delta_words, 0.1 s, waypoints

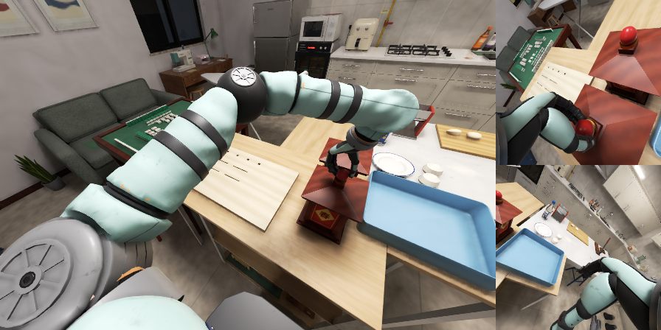R 448 184 17, 0 100 0, 83 1 55, 81, tips 13 -10 103, 18 89 104, 3 90 105. L 255 362 337, 22 93 -28, 59 -35 -73, 27, tips 12 -17 105, 18 -56 105, 4 -56 105. Base. Head 33 38. Camera 611, -4 68 73, 100 6 0

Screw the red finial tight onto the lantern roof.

R right 0 tipaway 0 L left 1 down 1 cw 9 close 3t500500500i500504500m500503500 B500500500 E499499
